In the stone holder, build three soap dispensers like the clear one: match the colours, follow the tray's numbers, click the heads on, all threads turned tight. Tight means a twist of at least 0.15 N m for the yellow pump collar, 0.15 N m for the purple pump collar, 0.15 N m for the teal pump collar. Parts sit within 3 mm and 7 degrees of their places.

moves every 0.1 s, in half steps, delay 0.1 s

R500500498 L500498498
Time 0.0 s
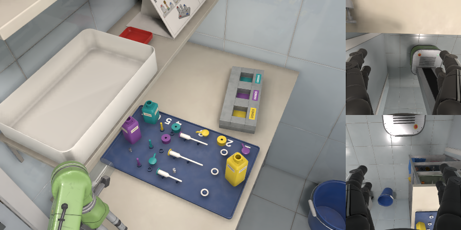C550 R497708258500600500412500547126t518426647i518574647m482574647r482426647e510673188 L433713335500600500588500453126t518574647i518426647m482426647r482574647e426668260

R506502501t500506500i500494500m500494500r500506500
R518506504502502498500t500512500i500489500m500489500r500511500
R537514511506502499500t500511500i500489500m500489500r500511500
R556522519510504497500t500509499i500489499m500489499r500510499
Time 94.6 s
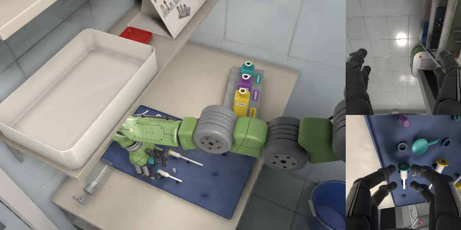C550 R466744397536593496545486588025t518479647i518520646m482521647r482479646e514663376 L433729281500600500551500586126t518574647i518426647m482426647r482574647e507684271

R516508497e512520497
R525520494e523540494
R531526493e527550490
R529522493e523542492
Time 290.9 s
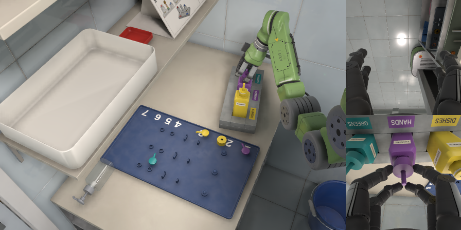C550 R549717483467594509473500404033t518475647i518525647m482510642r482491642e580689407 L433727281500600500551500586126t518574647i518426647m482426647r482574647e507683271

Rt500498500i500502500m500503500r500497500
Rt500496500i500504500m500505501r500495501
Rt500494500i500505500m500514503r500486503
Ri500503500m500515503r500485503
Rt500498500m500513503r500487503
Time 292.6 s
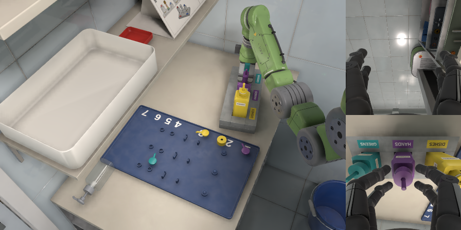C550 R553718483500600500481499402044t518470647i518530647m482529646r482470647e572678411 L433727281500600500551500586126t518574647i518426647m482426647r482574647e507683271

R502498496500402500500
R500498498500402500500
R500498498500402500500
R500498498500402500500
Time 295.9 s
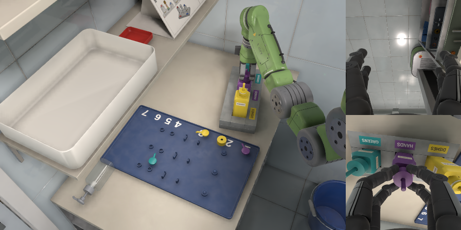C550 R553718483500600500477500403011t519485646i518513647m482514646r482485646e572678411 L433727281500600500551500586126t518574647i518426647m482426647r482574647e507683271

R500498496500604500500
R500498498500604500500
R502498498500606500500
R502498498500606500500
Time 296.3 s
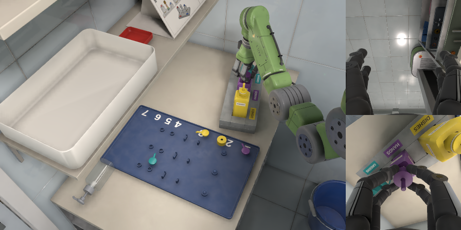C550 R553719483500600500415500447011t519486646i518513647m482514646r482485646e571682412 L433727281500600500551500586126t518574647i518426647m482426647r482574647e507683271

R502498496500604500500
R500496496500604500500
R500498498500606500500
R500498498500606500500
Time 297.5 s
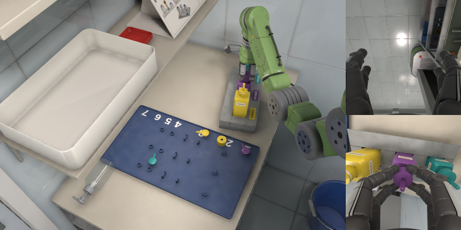C550 R553719483500600500520500598011t519486646i518513647m482514646r482485646e571684413 L433727281500600500551500586126t518574647i518426647m482426647r482574647e507683271

Rt500499500
Rt500499500i500502500m500501500r500499500
Rt500498500i500502500m500502500r500498500
Rt500496500i500504500m500504500r500496500
Rt500494500i500509500m500508500r500493500
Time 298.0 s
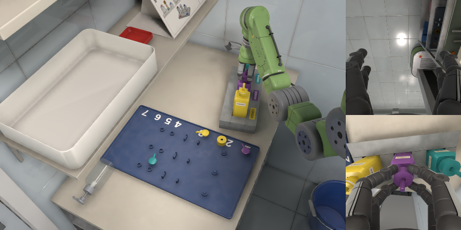C550 R553719483500600500534500594016t519483647i518516647m482516646r482483646e571684413 L433727281500600500551500586126t518574647i518426647m482426647r482574647e507683271

Rm500506500
Ri500505500m500503500r500497500
Ri500501500
R500498498500470500500
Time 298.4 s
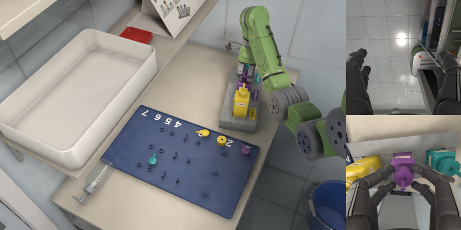C550 R553719483500600500534500594030t519477647i518524647m482523646r482477646e571684413 L433727281500600500551500586126t518574647i518426647m482426647r482574647e507683271

R500498498500426500500
R502498496500400500500
R502498496500394500500
R502498496500392500500
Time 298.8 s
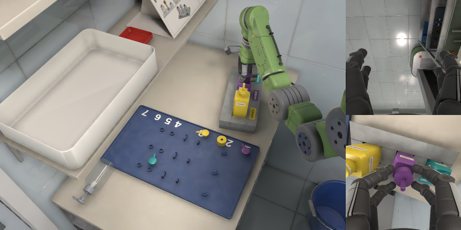C550 R553719483500600500489500599030t519477647i518523647m482523646r482477646e571682413 L433727281500600500551500586126t518574647i518426647m482426647r482574647e507683271

R500496498500392500500
R500498498500394500500
R500498498500394502500
R500498498500392502500
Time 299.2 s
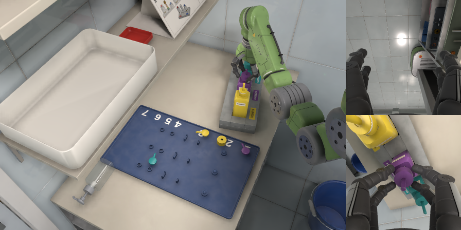C550 R553719483501600500422501562030t519477647i518523647m482523646r482477646e572679412 L433727281500600500551500586126t518574647i518426647m482426647r482574647e507683271

R502498496500392500500
R502498496502394500500
R500496498502394500500
R500498498500394500500
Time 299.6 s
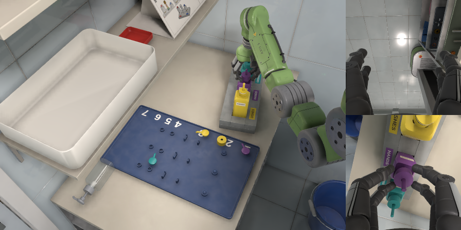C550 R553719483500600500401500487030t519477647i518523647m482523646r482477646e572676410 L433727281500600500551500586126t518574647i518426647m482426647r482574647e507683271

R500498496500392500500
R502498498500392500500
R502498498500392500500
R502496498500394500500
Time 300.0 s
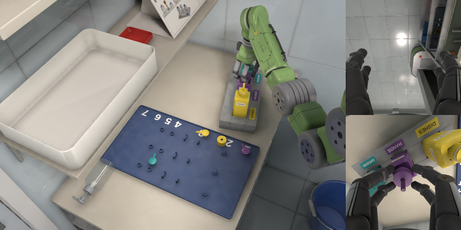C550 R553719483500600500440500420030t519477647i518523647m482523646r482477646e572672410 L433727281500600500551500586126t518574647i518426647m482426647r482574647e507683271

R500498496502394500500
R500498496502392500500
R500498496500392500500
R500498498500394500500e498492504
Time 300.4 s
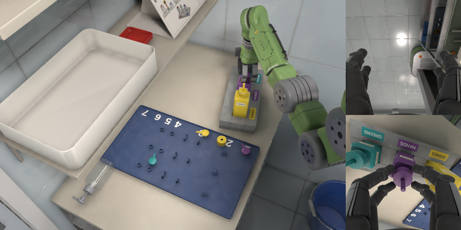C550 R553719483500600500515500401030t519477647i518523647m482523646r482477646e572669409 L433727281500600500551500586126t518574647i518426647m482426647r482574647e507683271

R502498498500394500500
R502498498500424500500
R500496498500468500500
hold
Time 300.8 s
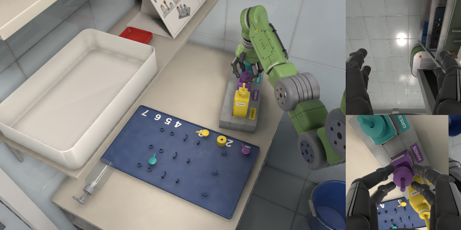C550 R553719483500600500575500434030t519477647i518523647m482523646r482477646e572666409 L433727281500600500551500586126t518574647i518426647m482426647r482574647e507683271

R502498496502500500500t500501500i500498500r500501500
R502498498t500505500i500494500m500496501r500505500
hold
Rt500505500i500494500m500496500r500505500
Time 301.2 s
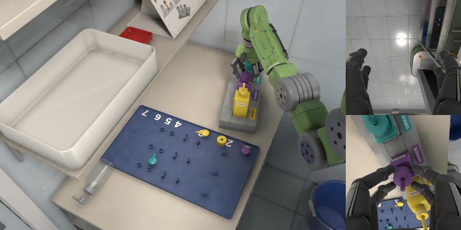C550 R553719483500600500577500437027t519479647i518521647m482522646r482478646e573666408 L433727281500600500551500586126t518574647i518426647m482426647r482574647e507683271

Rt500505500i500494500m500494500r500505500
Rt500505500i500494500m500494500r500505500
Rt500502500i500499500m500495500r500505500
Ri500497499m500498500r500501500
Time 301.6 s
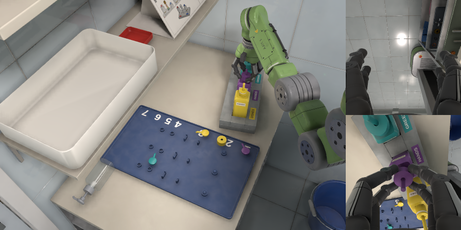C550 R553719483500600500577500436015t519485647i518516648m482516647r482483647e572666408 L433727281500600500551500586126t518574647i518426647m482426647r482574647e507683271

Rt500504498i500492497m500494497r500506498
Rt500508497i500487495m500490496r500510496
Ri500488496
Ri500490496
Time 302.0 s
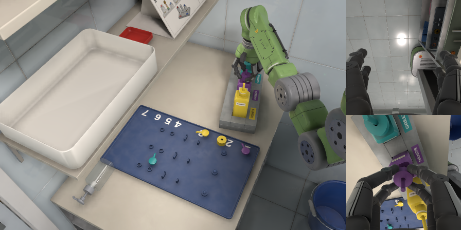C550 R553719483500600500577500436012t519486646i518514647m482514646r482484646e572666408 L433727281500600500551500586126t518574647i518426647m482426647r482574647e507683271

hold
Ri500490496
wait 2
R500498496500532500500
R500498496500574500500
R500498496500600500500i500489496m500491497r500511496
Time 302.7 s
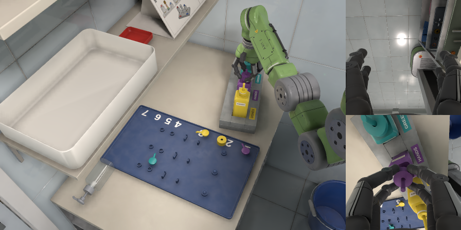C550 R553719483500600500571500430012t519486646i518514647m482514646r482484646e572667408 L433727281500600500551500586126t518574647i518426647m482426647r482574647e507683271

R502498498500606500500t499508497i500488495m500490496r500512495
R500498498500608500500i500486495m500488496r500513495
R500498498500608500500r500513495
R500498498500608500500m500488495
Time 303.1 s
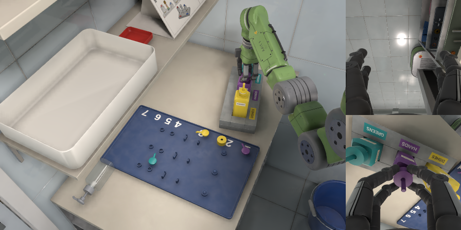C550 R553719483500600500503500400011t519486646i518514647m482514646r482485646e572671409 L433727281500600500551500586126t518574647i518426647m482426647r482574647e507683271

R502498498500608500500t500509497
R502498496500606500500
R500498496500606500500
R500498498502608500500
